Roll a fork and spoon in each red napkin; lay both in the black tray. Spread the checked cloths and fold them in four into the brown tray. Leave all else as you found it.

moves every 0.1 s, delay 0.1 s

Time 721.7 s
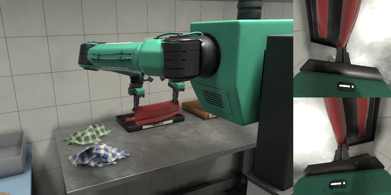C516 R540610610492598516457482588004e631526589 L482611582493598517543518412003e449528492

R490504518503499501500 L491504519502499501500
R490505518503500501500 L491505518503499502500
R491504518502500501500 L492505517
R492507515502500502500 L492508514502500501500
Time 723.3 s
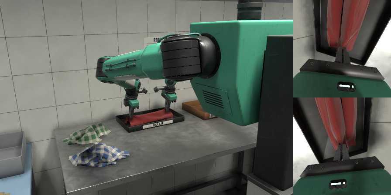C516 R530631629489597522457475587004e616541586 L473631600490597522543525413003e462543503

hold
hold
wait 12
R502501497 L502501497
R503502494 L503502495
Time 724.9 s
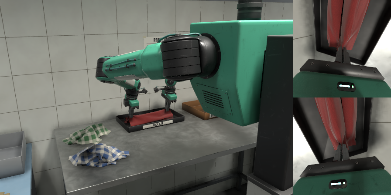C516 R530631629489597522457475587004e616541586 L473631600490597523543525413003e462543503

R505503491500500499500 L505503491
R506504489499500499500 L506504489499500500500
R506505488 L506505488
R507506489499500500500 L506506489499500499500
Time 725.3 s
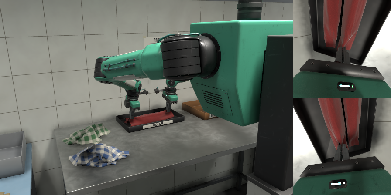C516 R532632626489597522456476587004e618541587 L474632597490597522543524413003e460543501

R507507490499500499500 L507507489499500499500
R506507490499500499500 L506507490
R505507490499500500500 L506508490499500500500
R506507490499500500500 L505508490
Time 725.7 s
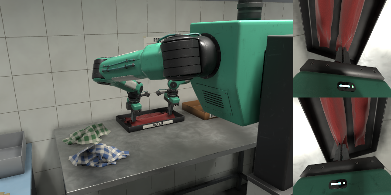C516 R534635622490597520456478587004e620542587 L477635593490597521543523413003e458544499

R506509490 L506508490499500499500
R505510491499500499500 L505509491499500499500
R504508493 L503508493
R503506495 L503506495499500500500
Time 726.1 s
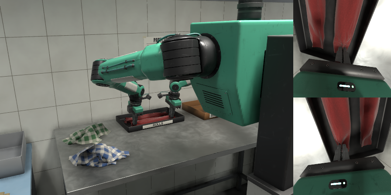C516 R536638618491598519456479587004e622543587 L479639589491598519544521413003e457546498

L502503497
hold
hold
hold
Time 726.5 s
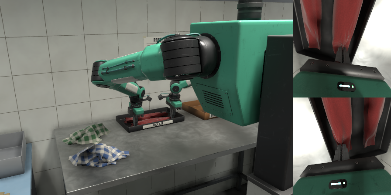C516 R537640617491598518456480587004e622544587 L480640588491598518544520412003e457547498

hold
hold
R501500500
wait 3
R500496500e496496501 L499497501
R498492502 L498493503e501494502
R497488505 L497488505e502492505
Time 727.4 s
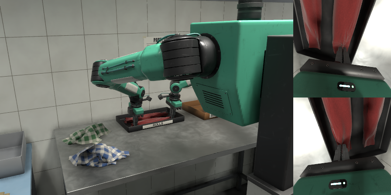C516 R537639617491598518456480587004e622543587 L479640588491598518544520412003e457546498

R496486507 L496485506
R495484508499500500500 L496483508
R495484508 L495484508
R495484508 L495485508499500499500
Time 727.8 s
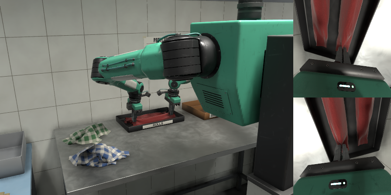C516 R535633620491598518456480588004e621541587 L478634591491598518544520412003e458543499

R495485507499500499500 L495485508
R495484508 L495484508499500500500
R495485508499500499500 L495485508498500500500
R495489510499500499500 L495489509498500499500
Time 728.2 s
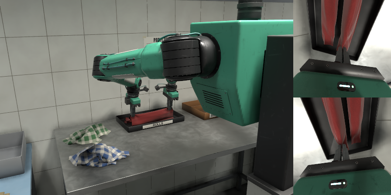C516 R533627624492598516456482588004e619538587 L476628595492598517544519412003e459541501

R494494511498500500500 L494494511
R494502509499500500500 L494502509
R495508506 L495508507
R498510503 L498511503
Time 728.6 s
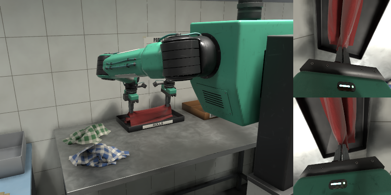C516 R530624629493599514456484588004e615539586 L473624600493599515544516412003e463541504

R500509500501500501500e495503499 L500509500
R501506499 L500505499
hold
hold
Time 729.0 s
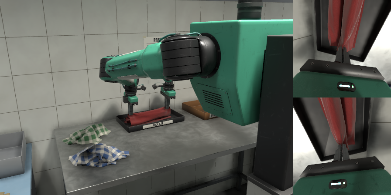C516 R530627630492599515456483588004e613540586 L472628601493599515544516412003e465543505

hold
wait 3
L501499499
hold
hold
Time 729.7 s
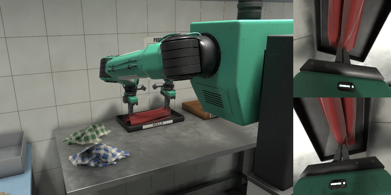C516 R530627630492599515456483588004e613540586 L472628601493599515544517412003e465543505

hold
R500498500 L499498499
R500497500 L499494501
R501498498 L498490502499500500500
R502500496 L498488503498500499500
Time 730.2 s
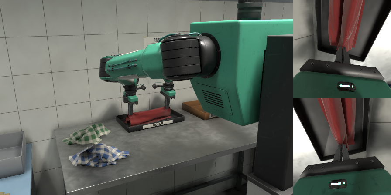C516 R530627630492599515456483588004e613540586 L472627601493599515544517412003e465543505

R504502495 L498488503e505493507
R504503493 L499491503499500499500
R505504492 L500498500500500500500
R505505492 L502507496
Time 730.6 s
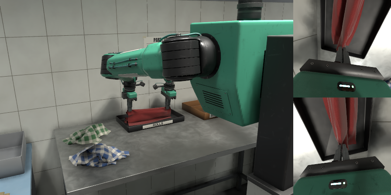C516 R531627628492599515456483588004e615540586 L471622603495599513544514411003e466540507

R505506492 L503511493501500501500
R504506492 L504511491502500501500
R504506493 L505510490
R504506493 L506509489
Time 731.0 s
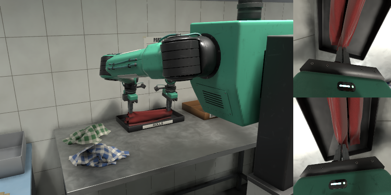C516 R532630625492599515456483588004e617540587 L472625601494599514544516412003e464542505

R504506492 L506509490
R505506493 L506508490501500501500
R505506493 L506508489
R504506493 L506508489
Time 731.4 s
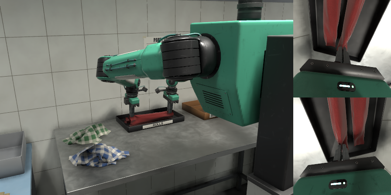C516 R534632623492599515456483588004e619541587 L475629597493599515544517412003e462543503

R504506494 L506510489
R504506494e500499500 L506510489
R503507494 L505510490
R502507495 L505510491
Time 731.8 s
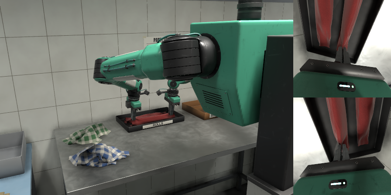C516 R536635620492599515456483588004e620542587 L477633593493598516544517412003e459544500

R503509495 L505512492
R503509495 L504512493e501503501
R502507496 L503510494
R502505497 L503507496
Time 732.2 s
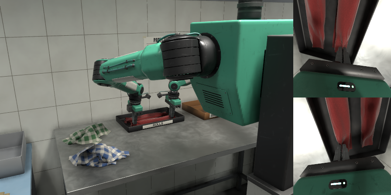C516 R536638619492599515456483588004e620543587 L479637590493599515544517412003e459545499

hold
hold
hold
hold
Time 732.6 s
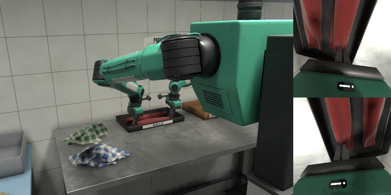C516 R537640618492599515456483588004e621544586 L479640589493599516544517412003e459546499

R500500499500500500510 L500501499500500499509
R500500499500500500509
L500500499500500500500
L501500499
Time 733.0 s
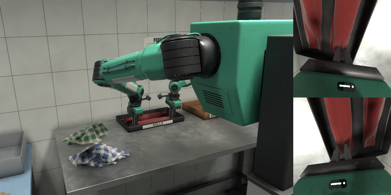C516 R537640618492599515456483588013e621544586 L479640589493599515544517412012e459546499

hold
hold
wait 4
R501495499 L500495498
R502489498 L500490497
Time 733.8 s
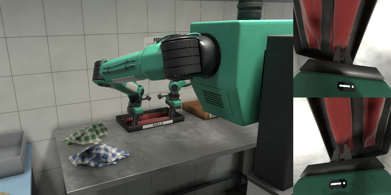C516 R537640618492599515456483588013e621544586 L479640589493599515544517412012e459546499

R504481497 L500483496
R505476497 L501479495
R504474497 L500477495
R505476494500500499500e506483503 L501478495
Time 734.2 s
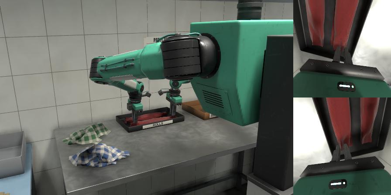C516 R538632617492599515456483588013e624540588 L479633588493599516544517412012e456542497

R508480489499500499500 L501480492499500500500
R510484483498500499500 L503482488498500499500
R512488480497500498500 L504485483497500499500e492489493
R513489478497500498500 L504487480497500498500e490488490
